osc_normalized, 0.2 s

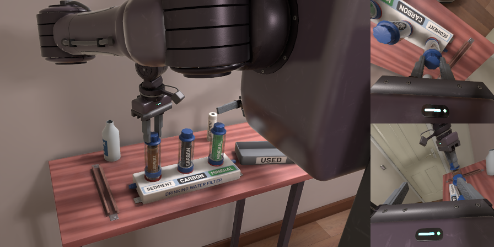R 463 -95 247, -15 99 -7, 92 12 -37, 110. L 519 130 184, -1 0 -100, -41 91 0, 32. Base. Camera -275 414 696, 78 -38 -49, -42 -91 4

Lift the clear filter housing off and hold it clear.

[0.000, 0.000, 0.000, 0.000, 0.000, 0.000, -1.00, 0.001, 0.000, 0.028, 0.001, 0.001, -0.037, 1.00, 0.000, 0.000, 0.000]
